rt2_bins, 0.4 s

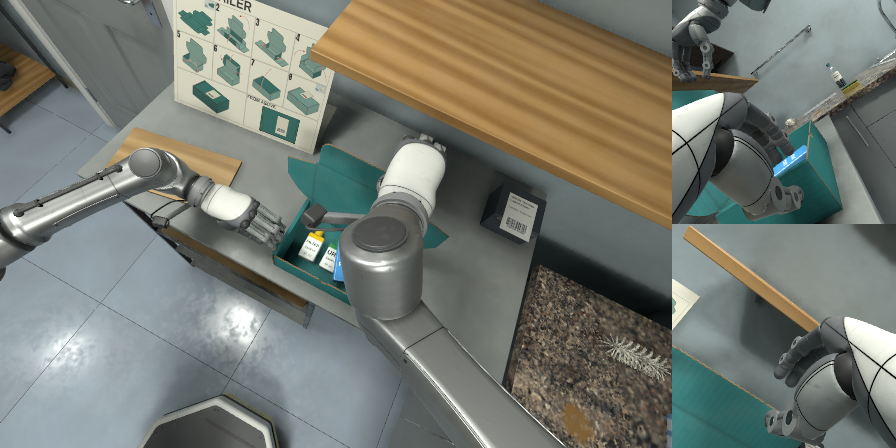R 809 -94 329, 49 1 -87, 87 1 49, 35, tips 14 25 134, 25 77 135, 7 76 135, -12 77 131. L 680 90 88, 4 -64 -77, -5 76 -64, 34, tips 14 -25 134, 25 -76 135, 6 -76 135, -11 -77 131. Base. Camera 502 -82 738, 40 8 -91, 45 -88 12

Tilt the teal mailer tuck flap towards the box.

0 135 140 104 127 128 127 170 128 128 128 128 128 128 128 128 128 128 128 128 128 128 128 128 128 128 170 128 128 128 128 128 128 128 128 128 128 128 128 128 128 128
